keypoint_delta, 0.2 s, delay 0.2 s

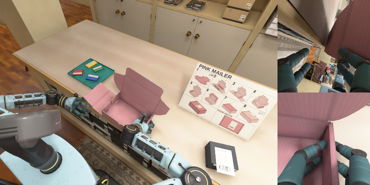R 60 763 437, 41 65 64, 84 0 -54, 4, tips 20 -1 130, 19 20 130, -19 16 128, -19 -14 127. L -286 750 522, 95 24 -17, 27 -95 15, 60, tips 19 38 131, 19 -38 131, -19 -38 131, -19 38 131. Base. Camera 1701, 2 75 66, 100 -2 0

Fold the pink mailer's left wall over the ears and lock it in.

R500504502503502497496502502t499508497i500485495m500497499r500500500 L552448493493519459468518449t500501500i500500500m500500500r500500500 B500500500
